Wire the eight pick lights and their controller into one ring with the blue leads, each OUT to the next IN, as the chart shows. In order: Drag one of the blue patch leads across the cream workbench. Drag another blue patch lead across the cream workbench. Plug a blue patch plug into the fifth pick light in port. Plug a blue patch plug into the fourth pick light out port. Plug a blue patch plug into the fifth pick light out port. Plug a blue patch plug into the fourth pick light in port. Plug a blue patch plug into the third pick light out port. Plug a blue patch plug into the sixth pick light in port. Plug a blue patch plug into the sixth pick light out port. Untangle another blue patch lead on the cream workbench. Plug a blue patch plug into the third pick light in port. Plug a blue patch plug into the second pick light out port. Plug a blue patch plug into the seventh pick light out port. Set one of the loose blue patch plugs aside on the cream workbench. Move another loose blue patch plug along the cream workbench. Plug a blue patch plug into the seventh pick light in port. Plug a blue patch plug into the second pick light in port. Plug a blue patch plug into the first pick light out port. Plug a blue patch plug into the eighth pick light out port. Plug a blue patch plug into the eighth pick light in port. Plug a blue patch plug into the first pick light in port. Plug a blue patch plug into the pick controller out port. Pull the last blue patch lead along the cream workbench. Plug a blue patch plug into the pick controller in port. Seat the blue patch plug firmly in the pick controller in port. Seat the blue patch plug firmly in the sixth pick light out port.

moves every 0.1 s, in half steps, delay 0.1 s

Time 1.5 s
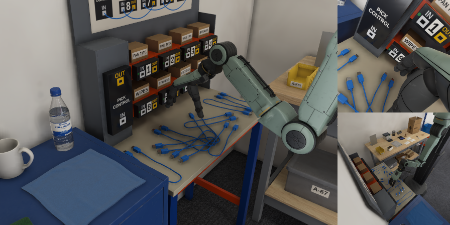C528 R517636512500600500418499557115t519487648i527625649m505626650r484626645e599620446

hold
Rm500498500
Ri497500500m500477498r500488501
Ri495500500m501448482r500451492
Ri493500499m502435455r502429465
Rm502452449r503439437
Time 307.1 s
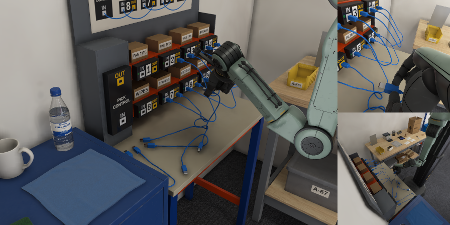C528 R542627524469592524561500579003t519540628i524569631m508555575r487552567e605621444

R515516537494502490500
R509508521498500493500
R503502505501500498500
Rt504518491i504481488
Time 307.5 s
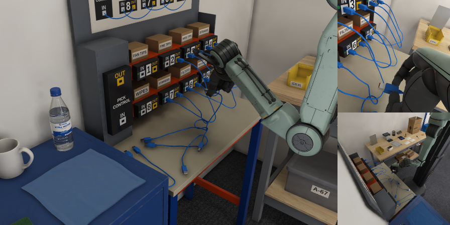C528 R545629529473594521562500579003t519540628i525569631m508555575r487552567e603621446

Rt503514494i503485491m500500499r500500499
Rt503509496i502489493
Ri501489494
Ri499490494
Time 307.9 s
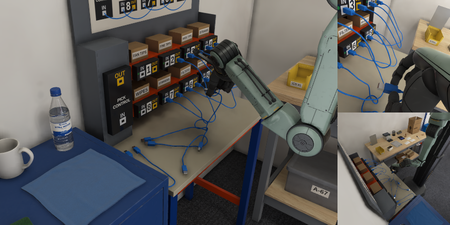C528 R545629529473594521562500579003t520539629i525569631m508555575r487552567e603621446

Rm500500501
R498500499
R488510491
R475524479
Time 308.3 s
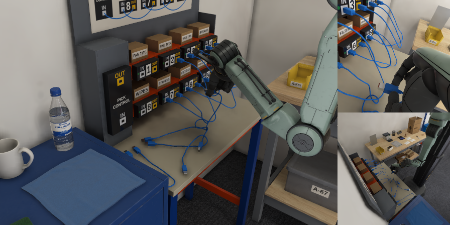C528 R544630528473594521562500579003t521539629i525569631m508555575r487552566e603621446

R461536467
R452542461
R449542460t502512495i502488493r500500501
R446540461t502514494i502486491
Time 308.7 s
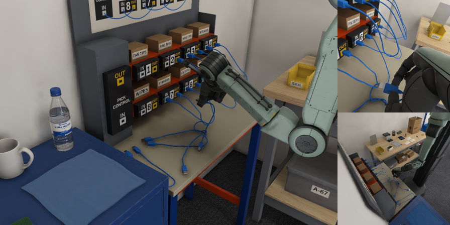C528 R534639521473594522562499579003t521539629i525569631m508555575r487552567e603621445

R444536460t502516493i502485490
R440532461t502517492i502483489
R437528463t503519491i503481488
R435524462t503520490i502481487
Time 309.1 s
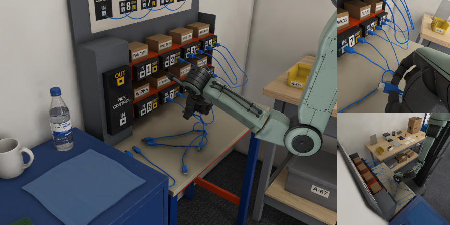C528 R520646512473594522562499579003t521540629i527569631m508555575r487552567e597621446

R435522464
R435522464
R444518469
R457514476
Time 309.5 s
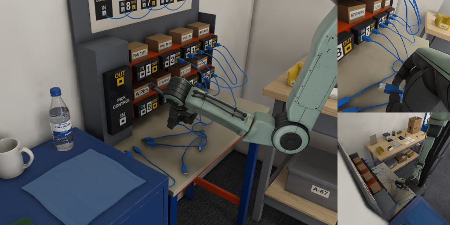C528 R506651504473594522562499578003t519540629i524569631m508555575r487552567e587619447

R474508487t504519491
R491502496t504517492i504482488
Rt504515493i503484490
Rt504511496i503488493m500500499r500500499
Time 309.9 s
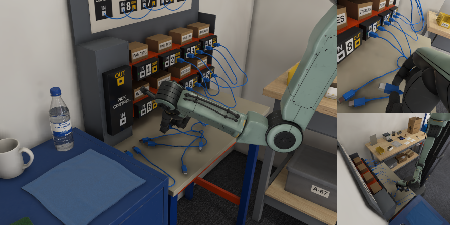C528 R503652503473594521562500579003t520540629i526569631m508555575r487552567e585619447

Rt503509497i501490494
Rt502509496
Ri499490494m500500501
hold
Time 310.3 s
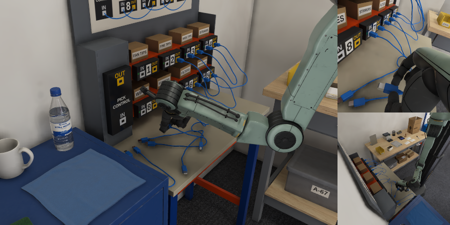C528 R503652503473594521562500579003t521539629i526569631m508555575r487552566e585619447

hold
hold
hold
hold
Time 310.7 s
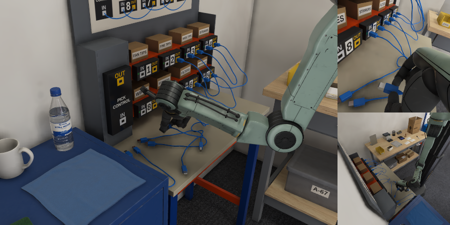C528 R503652503473594521562500579003t521539629i524569631m508555576r487552566e585619447

hold
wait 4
R481494508
R462490519
R450488526t501511495i502489493r500500501
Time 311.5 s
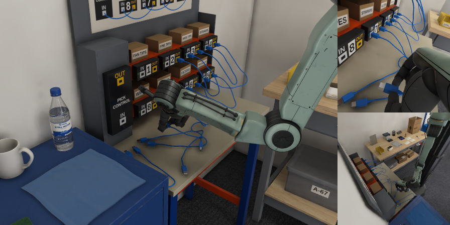C528 R499651505473594521562500579003t521539629i524569631m508555576r487552566e580618449

R443486528t501510496i502490494
R450486526t501511496i502489494
R464488519t502513494i503487492
R481492509t502512495i503488493
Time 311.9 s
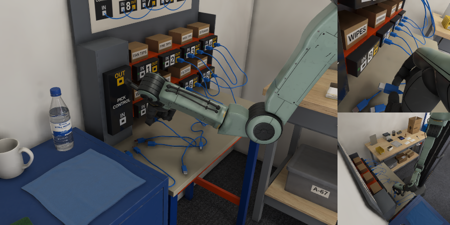C528 R488649510473594521562500579003t520539629i524569631m508555576r487552567e569614452

Rt502510496i502489494
Ri501490494
hold
hold
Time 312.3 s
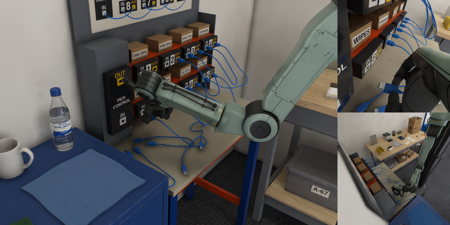C528 R487648511473594521562500579003t521539629i525569631m508555576r487552567e569614452

hold
hold
hold
hold
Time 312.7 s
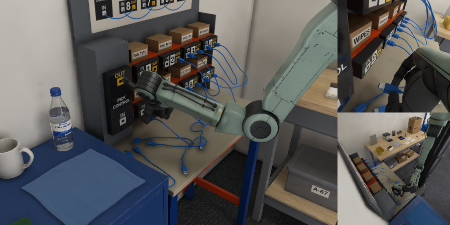C528 R487648511473594521562500579003t521539629i525569631m508555576r487552567e569614452

hold
hold
R501498502
R513486514500502500500
